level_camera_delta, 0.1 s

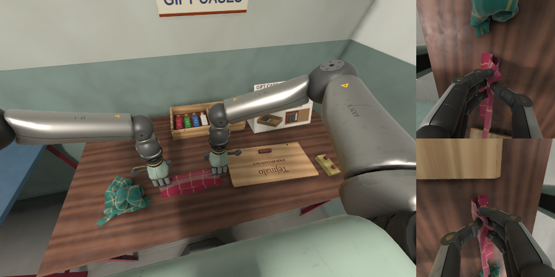R 42 622 324, 1 99 -12, 21 -12 -97, 0, tips 0 -13 145, 23 -2 144, 0 4 148, -23 -3 146. L -190 627 274, 3 99 -12, -21 12 97, 0, tips 0 14 144, 23 5 144, 0 -3 147, -23 4 145. Base. Head -12 50. Camera 1534, 0 77 64, 100 0 0

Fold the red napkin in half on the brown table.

R495526526494500499501t500514494i500500500m500489496r500496498 L494527525494500499500t500490496i500500500m500510495r500503498 B500500500
